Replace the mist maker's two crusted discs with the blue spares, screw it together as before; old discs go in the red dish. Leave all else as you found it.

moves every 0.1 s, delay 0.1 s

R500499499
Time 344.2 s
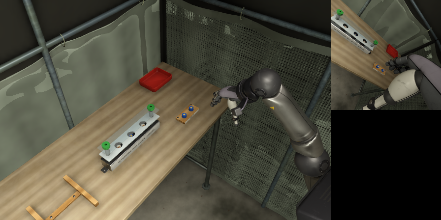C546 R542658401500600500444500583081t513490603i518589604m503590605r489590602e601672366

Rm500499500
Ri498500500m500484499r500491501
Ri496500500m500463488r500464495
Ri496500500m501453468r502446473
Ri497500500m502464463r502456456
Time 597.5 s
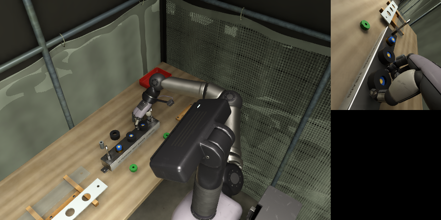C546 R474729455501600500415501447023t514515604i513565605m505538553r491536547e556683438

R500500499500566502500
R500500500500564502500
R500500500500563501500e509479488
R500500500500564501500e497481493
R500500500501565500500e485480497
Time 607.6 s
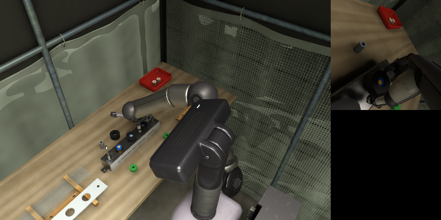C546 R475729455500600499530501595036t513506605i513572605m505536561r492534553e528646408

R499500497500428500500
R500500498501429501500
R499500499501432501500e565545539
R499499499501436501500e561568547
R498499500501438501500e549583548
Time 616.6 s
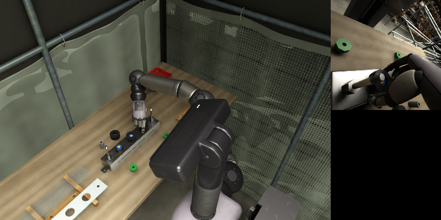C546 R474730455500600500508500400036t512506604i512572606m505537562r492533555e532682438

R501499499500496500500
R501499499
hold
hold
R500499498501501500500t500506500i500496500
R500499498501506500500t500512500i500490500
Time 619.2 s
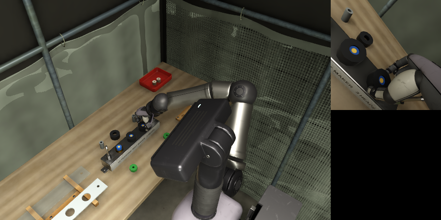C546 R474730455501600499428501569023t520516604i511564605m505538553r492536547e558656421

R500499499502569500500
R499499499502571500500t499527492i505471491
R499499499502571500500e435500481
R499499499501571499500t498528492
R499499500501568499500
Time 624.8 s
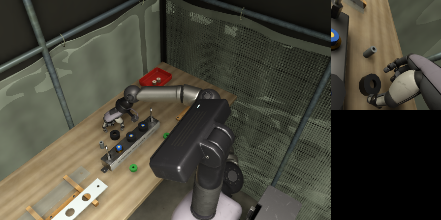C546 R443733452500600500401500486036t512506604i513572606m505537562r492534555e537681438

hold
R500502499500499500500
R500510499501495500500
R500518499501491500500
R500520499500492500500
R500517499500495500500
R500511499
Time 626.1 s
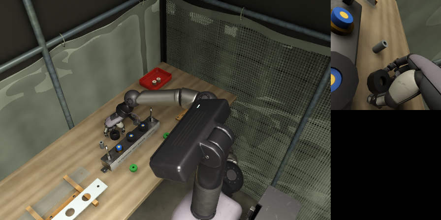C546 R443741452500600500403500477036t512506604i513572606m505537562r492534555e535685440

Rt500512500i499489500
Rt500511500i500488500
Rt500501500i500497500
Rt501507499i502491499m500500498r500500498
Rt501515497i502485497m500500497
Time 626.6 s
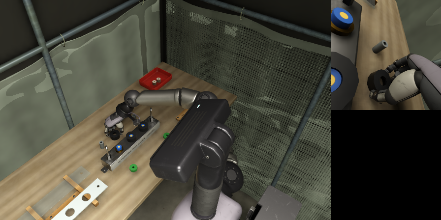C546 R443741452500600500403500477025t513514605i512565606m505537562r492534555e535685440

Rt501517497i502484497r500500497
R501496498500498500500t501519496i501482496m500500497
R501485497500489500500r500500498
R502474494500477500500i502482496m500500497r500500498
R503466487500457500500r500500498
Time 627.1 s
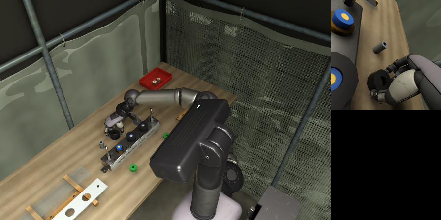C546 R443740452500600500403500474023t513515605i512564605m505537558r492534552e535685440

R506463479500440500500
R509465471500429500500m500500498r500500498
R511469465499424500500
R512474460499422500500e451501480
R513478458499423500500m500500498r500501498
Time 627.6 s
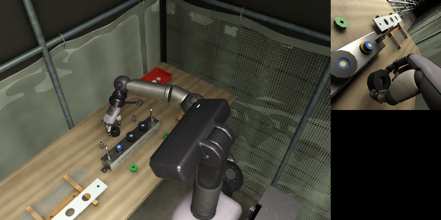C546 R446726444500600501451501413023t513515605i513564605m505537555r492534549e522685437

R514484458499425499500
R513491461500432499500e471487478
R510499470500451499500e482487484
R507505481500470499500m500501499r499501500e491489490
hold
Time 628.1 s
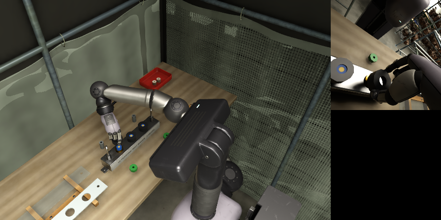C546 R451721429499600500546501411023t513515605i513564605m505537553r492535547e508683429

R502503496
hold
hold
R500500499500500500500
hold
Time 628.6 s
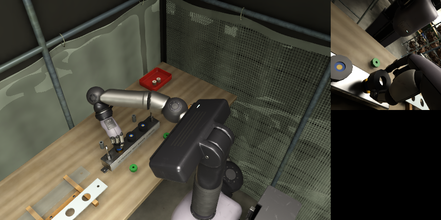C546 R451722427500600500556500417024t513515605i513564605m505538553r491536547e507681428

hold
R500500499
R500502499
R500504499
R500505499
R500506499
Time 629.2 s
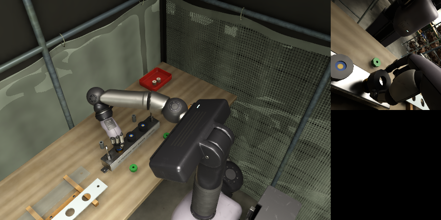C546 R451723427500600500556500417024t513515605i513564605m505538553r491536547e507682428

R500506499
R500506499
R500506499
R500506498
R500505498
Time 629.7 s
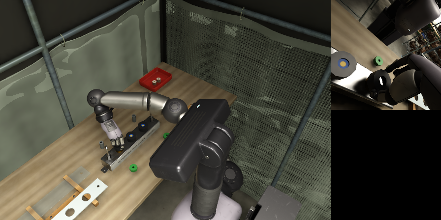C546 R451726427500600500556500417024t513515605i513564605m505538553r491536547e507683428

R500505498
R500505499
R500505499
R500504499
R500503499t502518496
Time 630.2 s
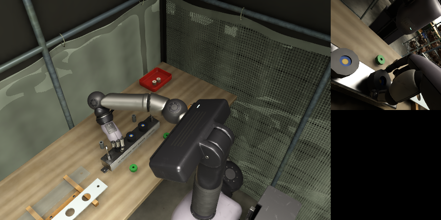C546 R451728427500600500556500417024t513515605i513564605m505538553r491536547e507684429

hold
hold
R500499499
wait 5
R500500499500501500500t503519496i502480496
R500500499500506500500t503520495i502479495
R500500500501524500500
R500500500501544500500
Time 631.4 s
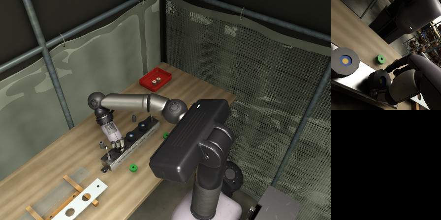C546 R451729427500600500555500416024t513515604i513564605m505538553r491536547e507684429

R501500500501559500500
R501500500500567500500
R501500500500570501500
R501500500499570501500e562489513
R501500500499570501500
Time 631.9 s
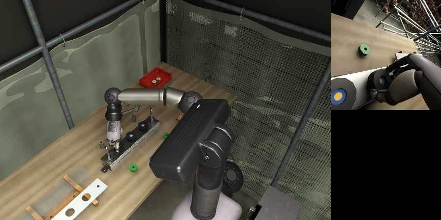C546 R451729427501600501482501402023t513516604i513565605m505538553r491536547e524680435

R501500500499570501500
R501500499500570501500
R501500498500570501500
R500500497500568501500
R500500497500565501500
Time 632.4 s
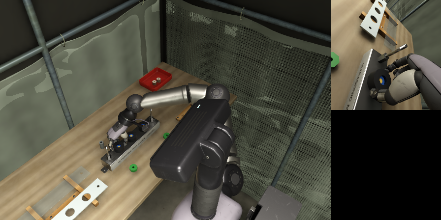C546 R451729427501600501408501461023t514516604i513565605m505538553r491536547e543670433

R501500498500563501500e465422410
R502499500500562501500e452435398
R502499500501564501500e445456394
R502499500501566500500
R501499500501568500500
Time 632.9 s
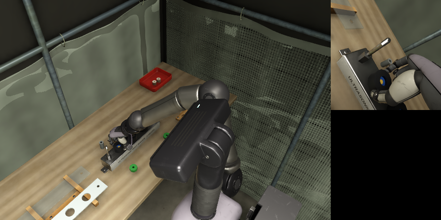C546 R451729426500600499412501548024t512515604i513564605m505538553r491536547e531641400

R501500499501569500500e451507437
R500500498501570500500e460513471
R500500498501570500500e467516504
R500500498501570500500e469520526
R500499499501570500500e467524528
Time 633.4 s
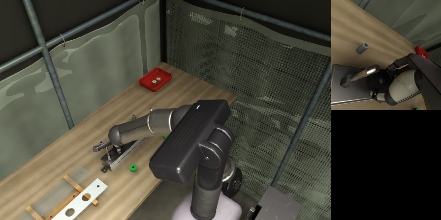C546 R452729426500600499490501600024t514515604i513564605m505538553r491536547e512642378

R500499499501570500500e466529529
R500499499500570500500
R500499499500569500500e467534521
R500499499500569499500
R500499499500557499500
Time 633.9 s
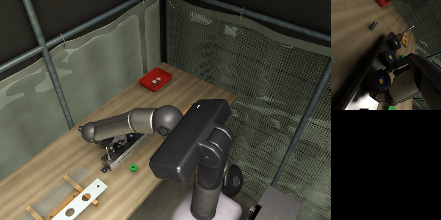C546 R451729426499600500578500562024t513515604i513564605m505538553r491536547e498654389

R500499499500536499500
hold
hold
hold
hold
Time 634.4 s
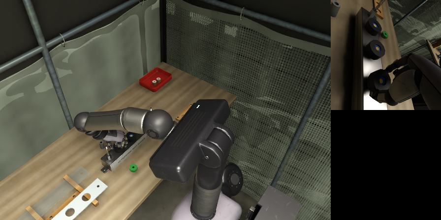C546 R451729426500600500599500516024t513515604i513564605m505538553r491536547e492661393

R501499500500499500500t500515497i501484496
R501499500500494500500t500505499i500494499
R501499500500475501500t500499500i500501500e509486494
R501499499500454501500t501498500i501502500
R501498499500438500500t500497500i501503500e527468486
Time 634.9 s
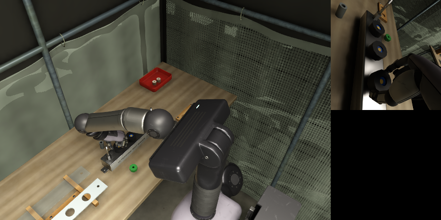C546 R451729427500600500595500530026t513513604i512566605m505538553r491536547e493660393

R501499499500430500500t500497500i501504500
R501499499500428499500t499493500i500506500m500499504r500499504
R500499498500427500500t499495500i500504500m500498506r501498505e545470501
R500499498500427500500t499497500m500499507r501498506
R500499498500427500500m500500505r500499504e551480520
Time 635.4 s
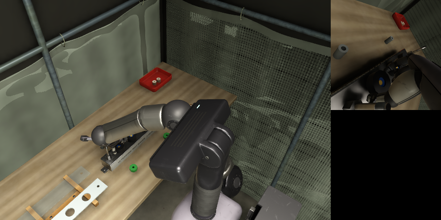C546 R452729427500600500528500596035t513506604i513572605m505536557r491534551e506647388

R500499498500427500500m500500504r500500503
R500499497500428500500r500500502
R500500497500429500500e553507553
R500500498500430500500
R499500499500433501500e553542579
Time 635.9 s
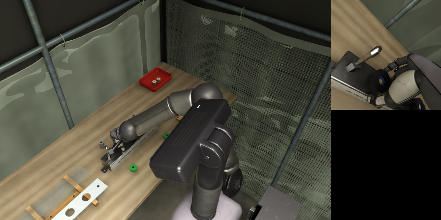C546 R452729426501600500432501574035t513506604i513572605m505536562r492534555e527642400

R499500500500437501500e548559580
R500499501500440501500
R501499502500441501500
R501499502500440501500
R501499501500435501500
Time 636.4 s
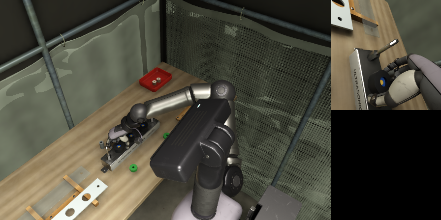C546 R451729426501600500400501495035t513506604i513572605m505536562r492534555e545664430

R500499500500431501500
R500499499500428501500
R499499498499427501500e450525504
R499499498499426501500
R500499498499426501500
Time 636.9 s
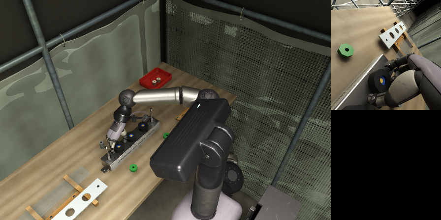C546 R452729427501600501448501414035t513506604i513572605m505536562r492534555e536681438

R500499498499426501500
R500499498499431500500
R500499498499450499500
R500498498500472499500
hold
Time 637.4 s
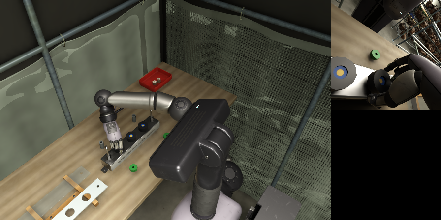C546 R451729427500600500536500407035t513506604i513572605m505536562r492534555e512685433

hold
R501499499
hold
R501500499500501500500t500509500i500491500
R500500499500502500500t500513500i500488500
R500500499500514500500i500488500
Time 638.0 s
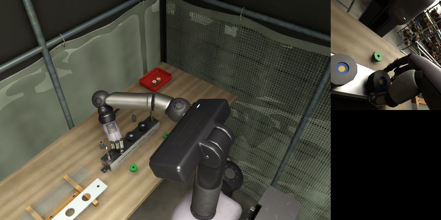C546 R452729427500600500541500409029t513510604i513567605m505536562r492534555e510685431

R500500499501536500500t500503500i500499500e529500514
R500499499501556500500t500505499i500493499
R501499500500567501500t501513498i501485497m500500498r500500498
R501498499500571501500t502518496i502479495m500500497
R501499499499573501500r500500497
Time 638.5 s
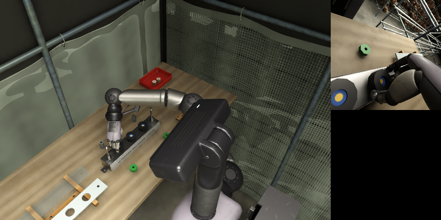C546 R451729427501600501482501402023t512515604i513565605m505536561r492534554e522684436

R500499499499573501500t503519496i503477495m500500497e558485503
R500499499499573501500m500500497r500500498
R500498499500571501500i502478495r500500498
R500499498500567502500m500500497r500500498
R500499498500563502500
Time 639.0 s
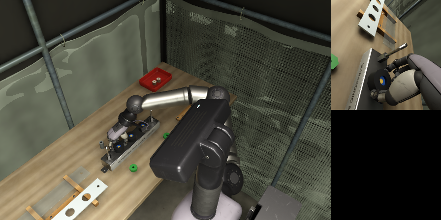C546 R451729427502600501406502465023t512515604i514564606m505536557r492534551e544676437

R500499498500561501500m500500498r500500498
R500499499500561501500
R501498500500563501500t504519496m500501498r500501498
R501498500501566501500e448448410
R501498501501570500500
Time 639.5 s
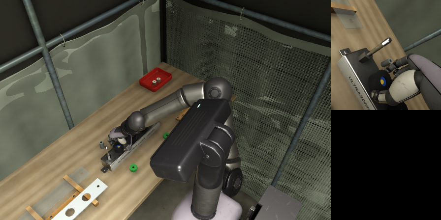C546 R451729426501600499413501549023t511515604i513564606m505537554r492534548e538649414

R501498501502572500500
R501499500502573500500t504519496m500501500r500501499e447501449
R500499499502573500500
R500499499501573500500
R500499499500573500500e453524488
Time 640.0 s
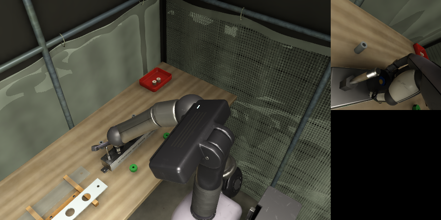C546 R452729427500600500496500600024t514514605i513563606m505538553r492536547e516642388

R500499498500572500500e456529502
R500499498500572500500
R500499499500572500500t502521495r500501500e463535515
R500499499500572499500
R500499499500558499500
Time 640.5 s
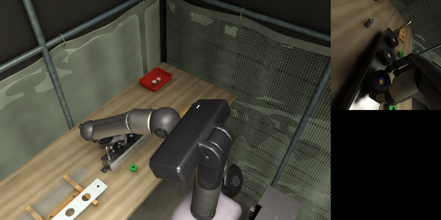C546 R452729427499600500584501555024t513514605i513563606m505538553r492536547e498654388

R500499499500536499500
hold
hold
hold
hold
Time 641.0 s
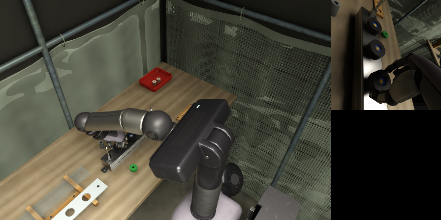C546 R451730426500600500599500516024t513514604i513563606m505538553r492537547e492661392

R500499499500499500500t502515498i501486497
R500499499500494500500t500504500i500496500
R500499499500475500500t500499500i500501500e509487493
R500499500500454500500t500498500i500502500
R501499499500437500500t500497500i501503500
R501499499500430500500t500496500i501504500e534465485
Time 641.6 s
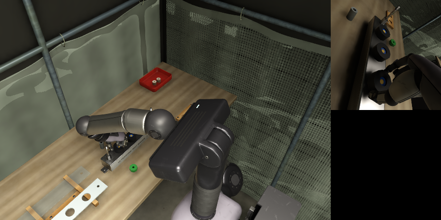C546 R451730427500600500589500545028t513512605i513566606m505538553r492537547e494658390

R501498498500427500500t499493500i500506500m500499504r500499504
R500499498500427500500t499495500m500500505e545469501
R500499498500427500500t499498500m500500505r500499504
R500499498500427500500m500500505r500499504e550479518
R500499498500427500500t500501500m500499504r500499504
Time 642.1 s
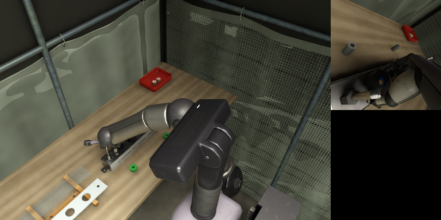C546 R452729427500600500507500600037t512506605i513572606m505538558r492535551e510645387

R500500498500427500500m500499503r500499503e552494541
R500500498500428500500m500499502r500499502
R500500498500430500500m500500501
R499500498500433501500e555541582
R499500499500437501500e551562587
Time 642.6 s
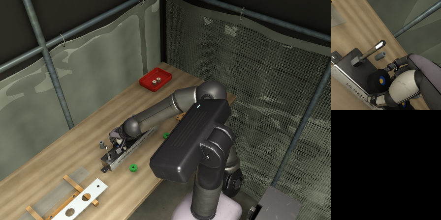C546 R452729426501600500419501558035t512507605i513572606m505536562r492534555e531643404

R500499501500440501500
R501499503500441501500
R501499502500439501500
R501499501500435501500
R500499500500431501500
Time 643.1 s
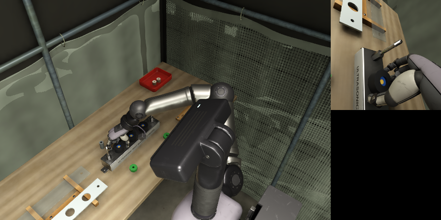C546 R451730426502600500403501476036t512507605i513572606m505537562r492534555e546669433

R500499500500428501500
R499499498499426501500e450524503
R499499498499425501500
R500499498499426501500
R500499498499426501500
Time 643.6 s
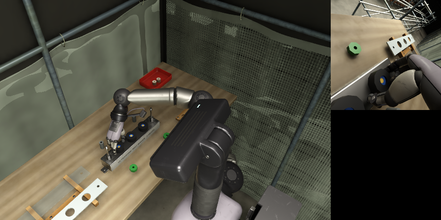C546 R451730427501600501469501405036t512507605i513572606m505537562r492534555e530682438

R500499498499430500500
R500498498499450499500
R501498498500472499500
hold
R501499499
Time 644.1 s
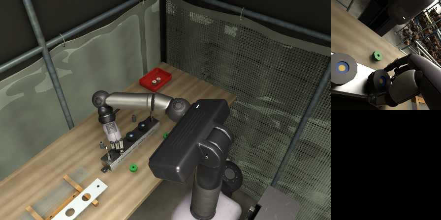C546 R451729427500600500542500409036t512507605i513572606m505537562r492534555e510685431

hold
hold
R500500499500501500500t500507500i499494500
R500499499500506500500t500511500i499490500
R501499499500525500500i500490500e520502511
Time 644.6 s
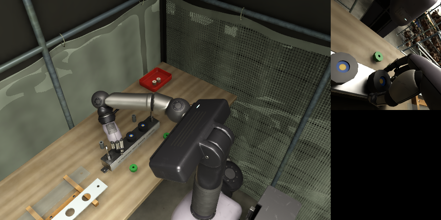C546 R451729427500600500543500410031t513510605i513569606m505537562r492534555e510685431

R501499499501547500500t500510500i500488500
R501499499501563500500t501505499i501493499
R501499499500570500500t503512498i502486497m500500497r500500498
R500499499499573501500t504519495i503479494
R500499499499574501500r500500497e562488508
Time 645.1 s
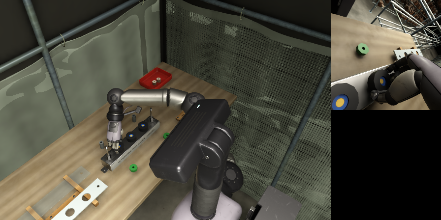C546 R451730427501600501474502404024t511514605i513565606m505537561r492534554e524684437

R501499499500574501500t503521495i502477494m500500497
R501499499500573501500t503520495r500500498
R500498498500569502500m500500497r500500498
R500499498500565502500m500500497r500500498
R500499498500562502500
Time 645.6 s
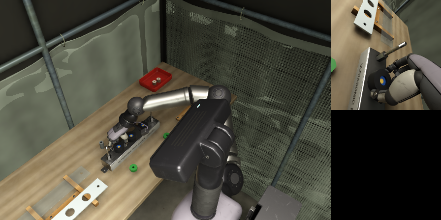C546 R451730427502600501404502473023t513515604i512564605m505537557r492534551e545674436

R500499498500560501500m500500498r500500498e478423435
R501498499500560501500
R501498500501563501500m500501498r500501498
R501498501501567501500e445456407
R501498501502570501500
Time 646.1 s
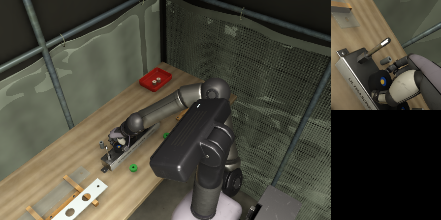C546 R451730426501600499417501555024t511515604i512564605m505537553r492534548e535646411

R501498501502572500500
R501498500502573500500r500501499e449506454
R500499499501573500500
R500499499501573500500e453522486
R500499498501573500500e457527503
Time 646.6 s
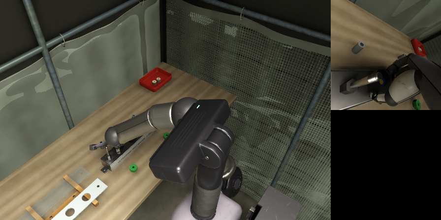C546 R451730427500600500504500600025t513513604i512563605m505538553r492536547e513643386

R500499498501573500500i502480495r500501500e460531515
R500499499500573500500
R500499499500573500500
R500499498500569499500e472535520
R500498498500549499500
